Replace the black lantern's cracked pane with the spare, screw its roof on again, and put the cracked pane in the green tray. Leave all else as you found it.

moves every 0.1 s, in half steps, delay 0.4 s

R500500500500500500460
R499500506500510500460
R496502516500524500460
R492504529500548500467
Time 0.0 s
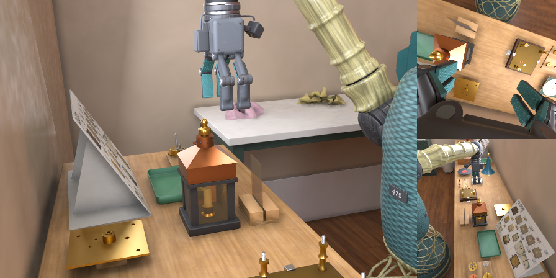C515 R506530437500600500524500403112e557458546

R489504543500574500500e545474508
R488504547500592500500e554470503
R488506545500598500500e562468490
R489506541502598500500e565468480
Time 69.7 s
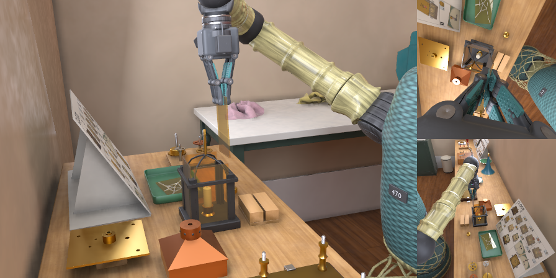C515 R506537479503599490597500525002e534501599

hold
hold
R502506498
R502512498
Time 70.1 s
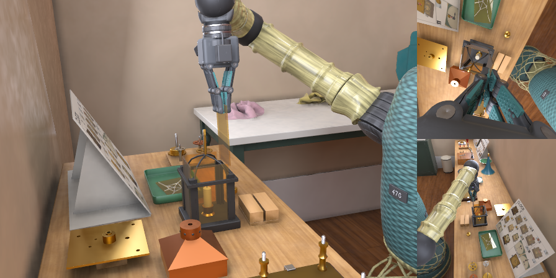C515 R506540479503599490597500525002e533502600

R500512500
R500510502
R502510498504500501500
R503508494506500503500
R503508490510500503500e490494481
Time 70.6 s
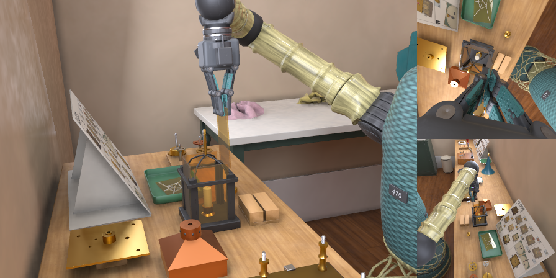C515 R506542479503599490597500525002e533502600

R503510490510500503500
R501510490510500501500
R503508490510500501500
hold
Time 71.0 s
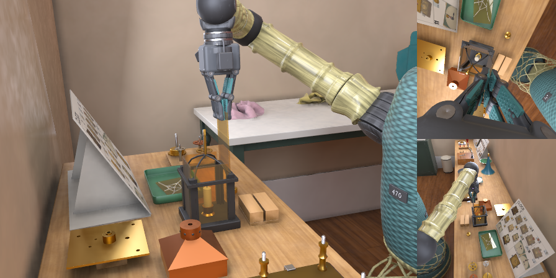C515 R506544478502600492597500525002e533502599

hold
R500500500
hold
hold
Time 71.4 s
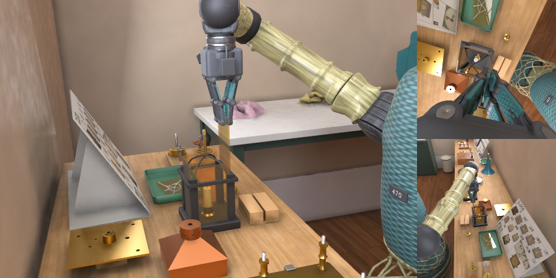C515 R507546476500600500597500525002e531500594

hold
R502514500
R502530498
R500550498
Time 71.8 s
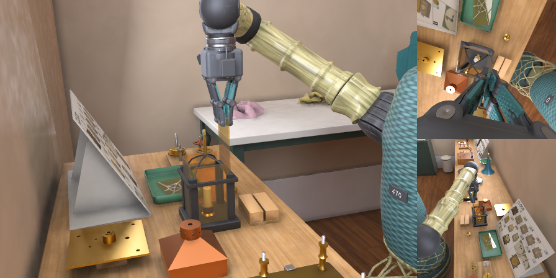C515 R507546476500600500597500525002e531500594

R498562498e485524504
R500568498e483530504
R500566500e485526504
R500550500e492518503
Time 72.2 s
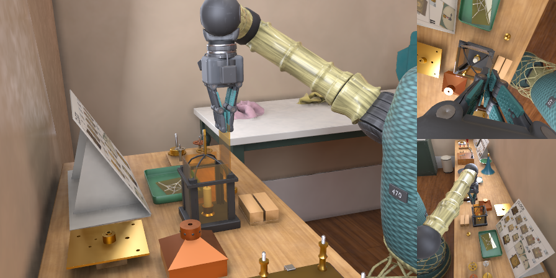C515 R507551476500600500597500525002e530501594

R500530500e494512501
R500522498
R500516498
R500508500
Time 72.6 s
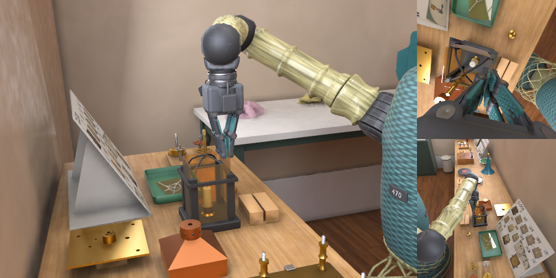C515 R507566476500600500597500526002e527506594

hold
hold
hold
R500500498500500500510
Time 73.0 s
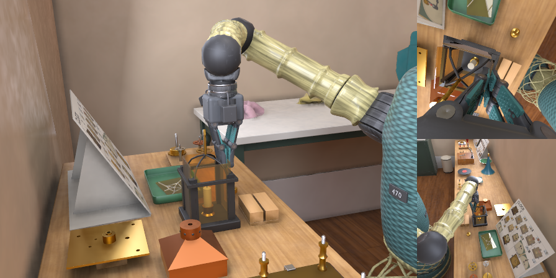C515 R507571475500600500597500526002e526508594

R500500498500500500503
hold
hold
hold
hold
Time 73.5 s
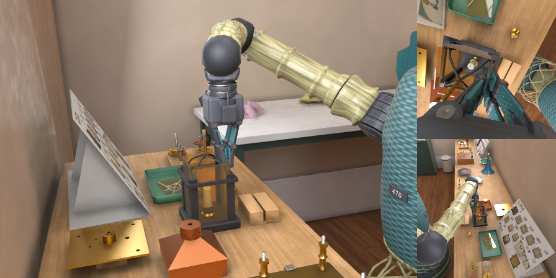C515 R507571476500600500597500526003e526508595

hold
R500486500
R500470500
R500450498
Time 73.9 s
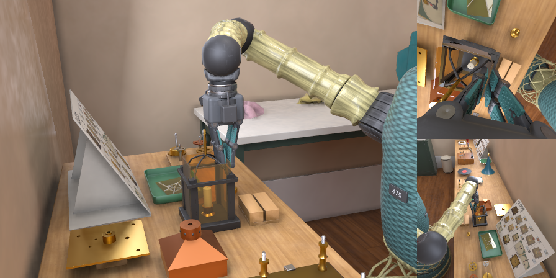C515 R507571476500600500597500526007e526508595

R501436496e511478495
R497420492e510474487
R493410479e509466475
R484416454e499462447
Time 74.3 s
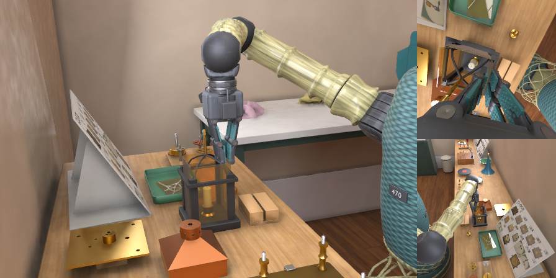C515 R507569476501600500597500526008e527507595

R475434428e487464424
R465466409e477472408
R462496402e470484401
R462522402e468498403
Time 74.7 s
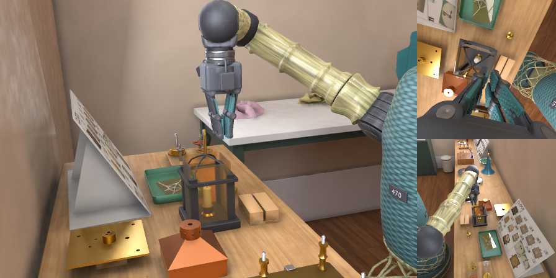C515 R506551474500600500597500526008e529501592

R462540404e467508407
R465556411e468518415
R468568417e468526421
R472580432e470532438
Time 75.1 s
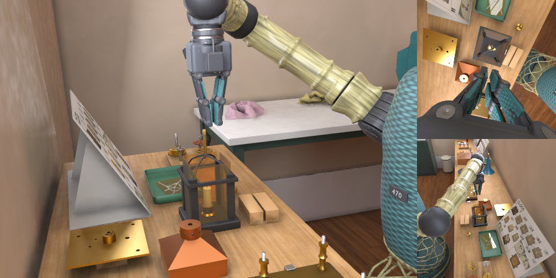C515 R499542456501600500597499526008e525495573

R478584447e474534452
R488570470e481528473
R496548487e489518491
R501524496e494510499
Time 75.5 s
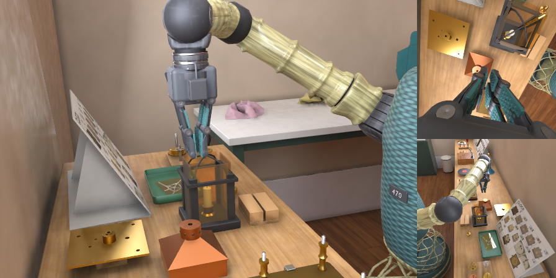C515 R491553436501600501597499526008e518498553

hold
R500502500
hold
hold
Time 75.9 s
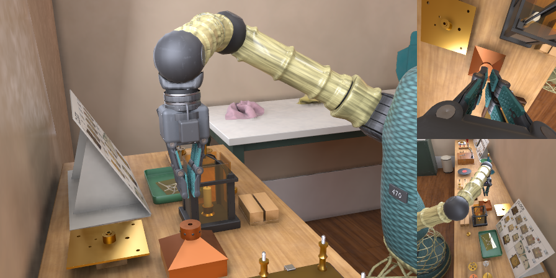C515 R488567428501600500597499525008e513504546

hold
R500514500500500500540
R500530500500500500540
R500544500500500500540
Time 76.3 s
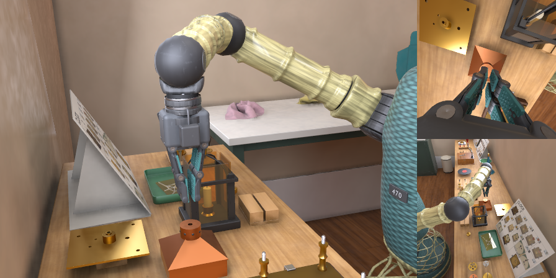C515 R488568428500600500597500525008e513504546

R500550500500500500534e488522498
R500554498e486526498
R498552500e488524498
R500542500e492518499
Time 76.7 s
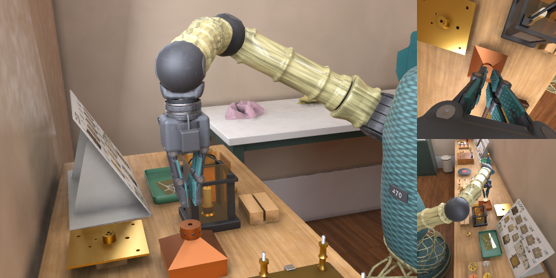C515 R488572428500600500597500526020e513505546

R500528500e494512499
R500514500
hold
hold
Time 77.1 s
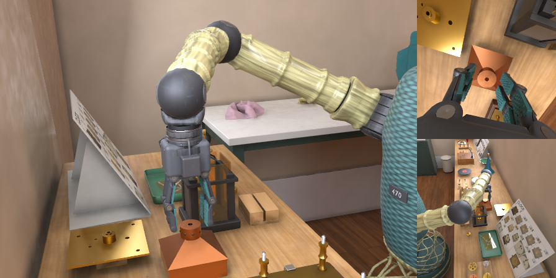C515 R488582428500600500597500526053e510510546

hold
R500498500500500500460
R500498500500500500460
R502500498500500500460
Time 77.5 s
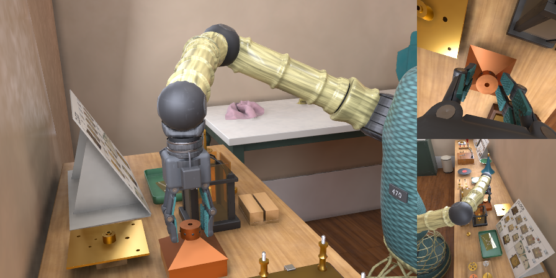C515 R488587428500600500597500526053e509512546

R502500498500500500460
hold
R500500500
hold
hold
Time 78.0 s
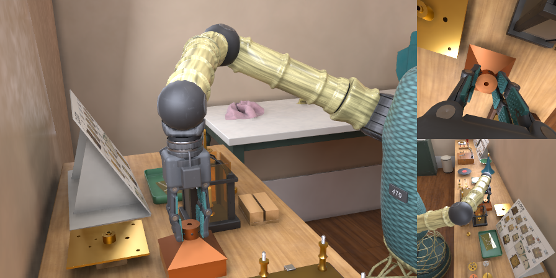C515 R488587428500600500597500526035e509512546

R500486500
R500466500
R502434502e512476503
R501408504e517468506
R503396508e521462509
R504392513e525458511
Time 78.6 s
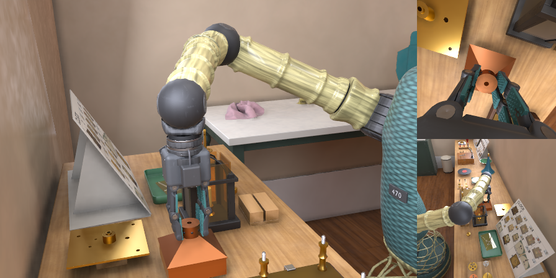C515 R488585428500600500597500526035e510511546

R506394519e524460515
R507398527e526462519
R507400537e527464528
R508404545e528466536
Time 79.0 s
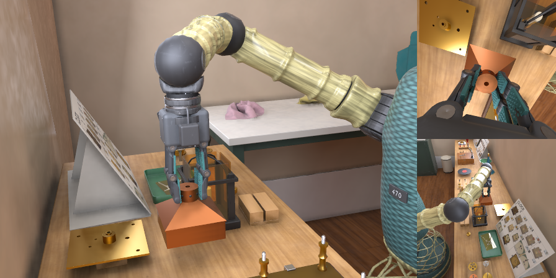C515 R488565430500600500597500525035e513504547

R511412558e526472546
R514422568e527478556
R516438583e527486570
R516456593e528494582
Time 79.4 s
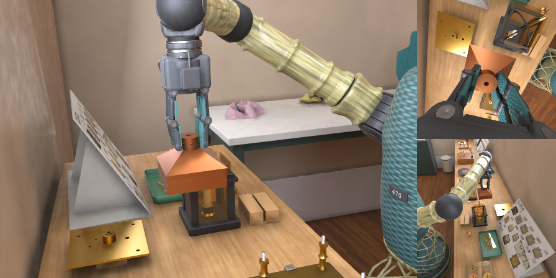C515 R489545435500600500597500526035e519496552

R518490597e523508590
R516522593e519522591
R513556572e509534574
R508578545e499538554
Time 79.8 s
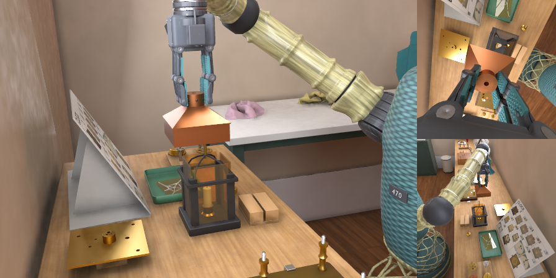C515 R493527453500600499597500526035e525491565

R504572519e492530529
R501552504e491520511
R502536500
R502526500
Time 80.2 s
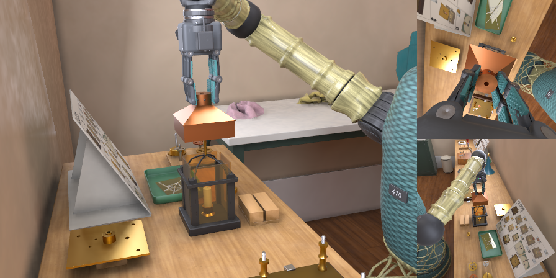C515 R496535471500600499597500526035e529495584

R500520500
R500516498
R502508498
hold
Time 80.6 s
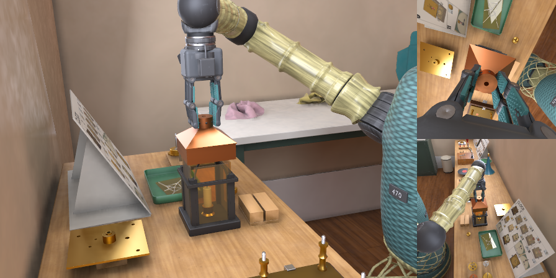C515 R496546473500600500597500525035e528500588

hold
hold
R500508500
R500520500
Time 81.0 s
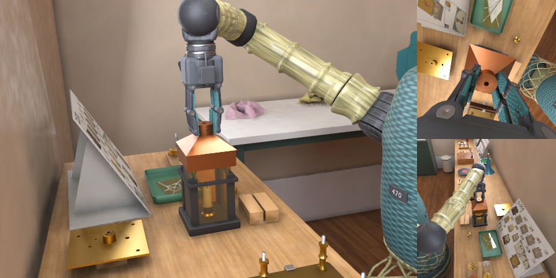C515 R496549473500600500597500526035e527501589

R500524500
R500522500e494512503
R502516500e494512503
R502514500
hold
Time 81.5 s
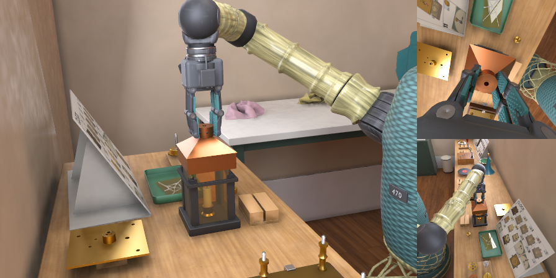C515 R496551473500600500597500526035e527502589

R500500498
hold
hold
R500502500500500500515
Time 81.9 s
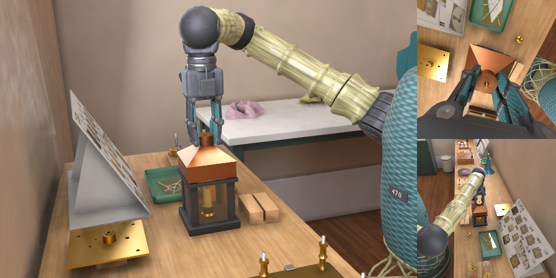C515 R496556473500600500597500526035e526504590

hold
hold
hold
hold
hold
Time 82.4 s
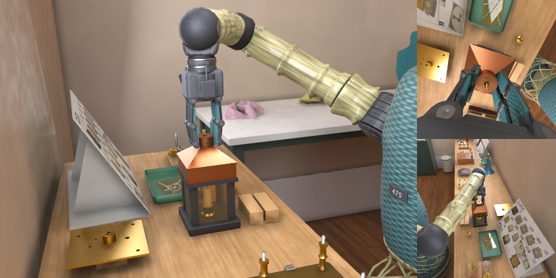C515 R496557473500600500597500525037e526504590

R500490498
R502478498
R502452500
R503434506500496500500e512482500
R518444535500484502500e519496529
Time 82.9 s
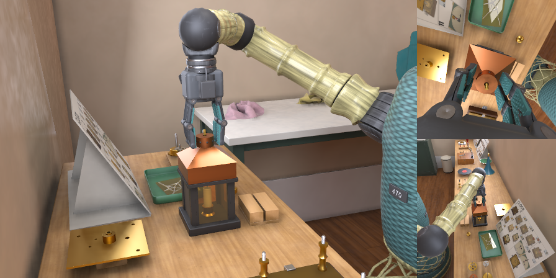C515 R496557473500600500597500525050e526504590

R532470569502470500500e526514562
R537500587500462500500e528534580
R537524587500456500500e527548586
R536546581502450500500e524556582
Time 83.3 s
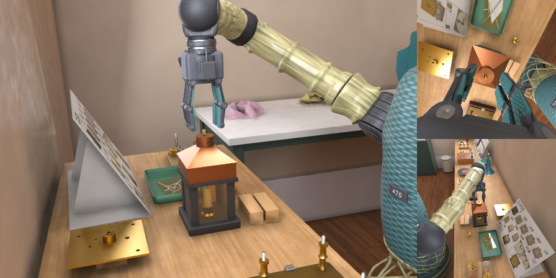C515 R497546474500600500596500528050e528501589

R535562575502446500500e523562575
R528576564502444498500e518566565
R523584553502446498500e515566556
R517592540500448500500e512562546
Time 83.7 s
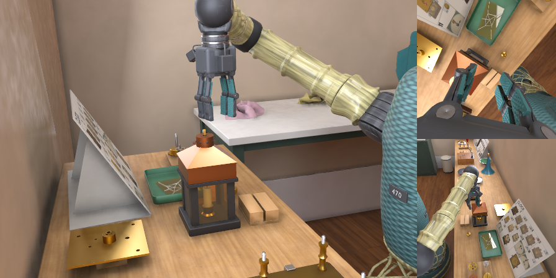C515 R505547492500600499583501556050e534508606

R514594530500450500500e509558537
R510596519502456500500e503550525
R505590511502464500500e498544516
R503568504500474500500
